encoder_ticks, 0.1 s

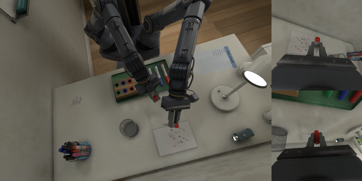R joints -65 60 -46 64 34 44 -11, 559 218 85, 45 38 -81, -56 83 8, 16. L joints 33 31 42 80 -54 27 -131, 688 293 136, 81 -10 -58, 21 -87 44, 15. Torso joints 277. Base. Camera 776 246 774, -35 -18 -92, -6 98 -17
1309,2735,1529,2779,2433,2547,1919,16,2419,2403,2527,2962,1434,2353,553,15,277,0,0,2048

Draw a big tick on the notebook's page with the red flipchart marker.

1312,2779,1536,2778,2413,2491,1887,0,2399,2430,2474,2979,1357,2260,563,0,277,0,0,2048
